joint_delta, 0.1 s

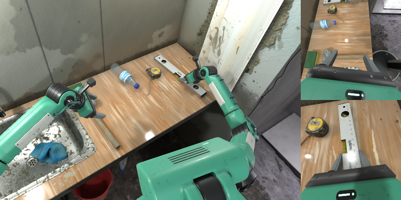R joints 17 53 2 75 64 -61 158, 656 -650 916, 65 8 -75, 12 -99 0, 50. L joints 86 27 -78 99 -83 63 -30, 584 -55 1128, 5 -62 -79, -98 12 -16, 85. Torso joints 691. Camera 38 177 1925, 45 -43 -78, -59 -80 10

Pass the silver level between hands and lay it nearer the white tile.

R500500501501501500500490 L500501500501500500500500
